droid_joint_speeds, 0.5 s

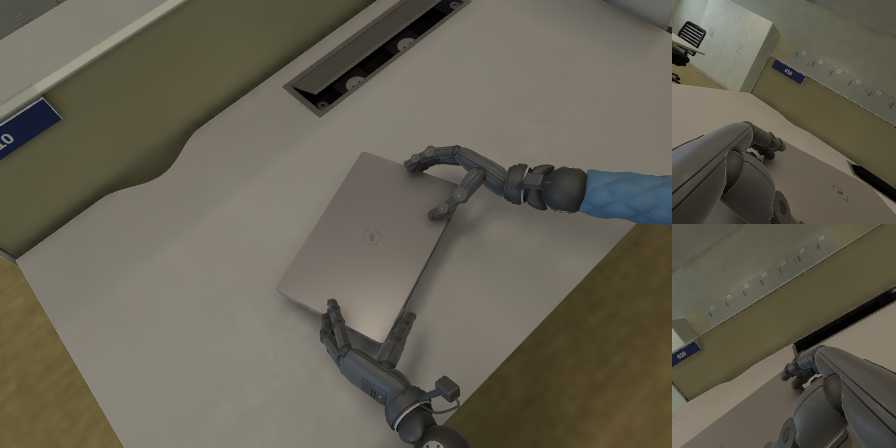R joints 80 70 -93 89 49 13 104, 665 -342 826, 37 86 -35, 92 -37 8, 82, tips 16 -3 124, 28 96 125, 6 96 125, -17 99 120. L joints 52 1 -78 101 -34 -85 146, 558 -126 823, 67 -65 -36, -72 -69 -7, 96, tips 17 13 122, 29 -106 124, 6 -107 124, -18 -107 121. Torso joints 216. Camera 358 -10 1549, 43 -21 -88, -63 -77 -12

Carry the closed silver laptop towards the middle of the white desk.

[-0.18, 0.35, 0.06, 0.08, 0.15, 0.15, -0.13, 0.14, 0.000, 0.000, 0.000, 0.000, 0.000, 0.000, 0.000, 0.000, 0.000, 0.000, 0.000, 0.000, 0.17, -0.24, -0.23, -0.29, 0.12, 0.10, 0.18, 0.00, 0.000, 0.000, 0.000, 0.000, 0.000, 0.000, 0.000, 0.000, 0.000, 0.000, 0.000, 0.000, 0.000]
